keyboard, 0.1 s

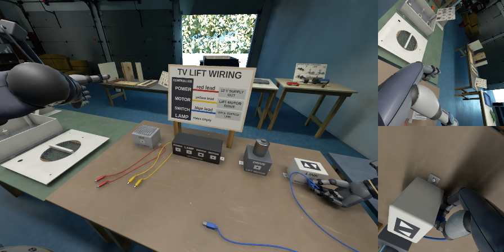R 508 482 325, -86 15 48, 14 99 -5, 6, tips 12 36 123, 23 57 125, 8 58 125, -10 43 56, -22 42 51. L -317 110 441, 22 11 97, 90 -40 -16, 96, tips 15 12 123, 21 -106 124, 4 -106 125, -13 -107 122, -28 -104 102. Base. Head 19 32. Camera 526, 0 53 85, 100 0 0

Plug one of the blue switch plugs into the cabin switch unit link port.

R> r1 x6 thumb -4 -21 12 index 1 12 6 middle 1 11 6
